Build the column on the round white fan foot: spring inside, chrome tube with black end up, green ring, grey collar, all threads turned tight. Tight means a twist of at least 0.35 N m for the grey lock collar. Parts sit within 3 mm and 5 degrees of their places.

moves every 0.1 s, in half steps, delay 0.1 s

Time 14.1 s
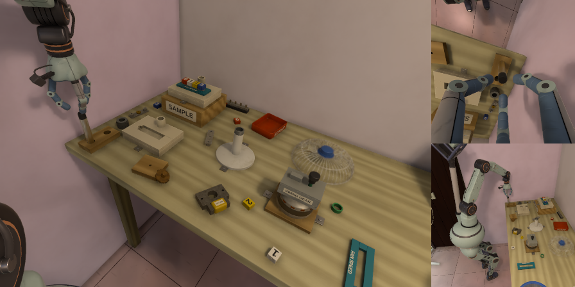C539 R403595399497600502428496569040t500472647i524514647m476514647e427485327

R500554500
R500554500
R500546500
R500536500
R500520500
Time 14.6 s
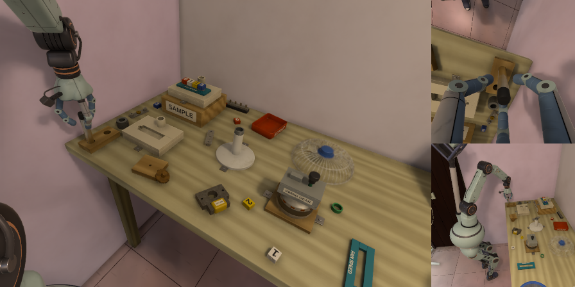C539 R403609399497600502427497569040t500472647i524514647m476514647e425491333

hold
hold
hold
Rt500505500i495497500m505497500
hold
Rt500505500i495497500
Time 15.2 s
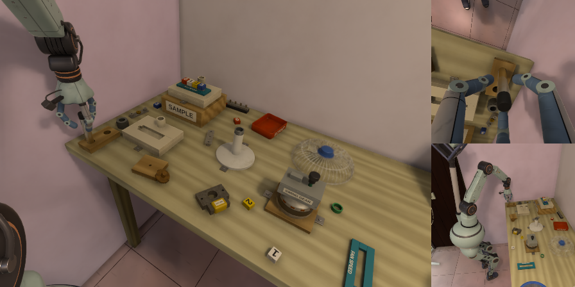C539 R403610399497600502428496569036t500474647i523513647m477513647e425492334

Rt500505500i495497500m505497500
Rt500505500i495497500m505497500
Rt500505500i495497500m505497500
Rt500505500i495497500m505497500
Rt500505500i495497500m505497500
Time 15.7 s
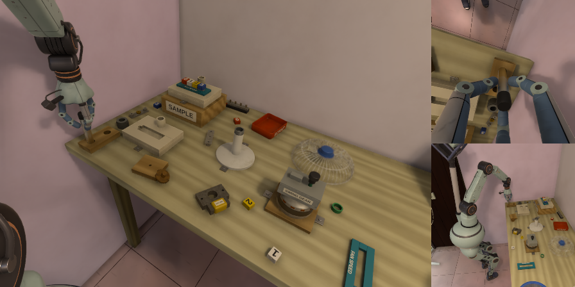C539 R403610399497600502428496569020t500482647i516509647m484509647e425492334

Rt500501499i498499499m501499499
Rt500508496i489493494m511494494
Rt500516491i479488486m521488486
Rt500522488i473485481m527485481
R500490500t500521488i474485481
R500472500m525485482
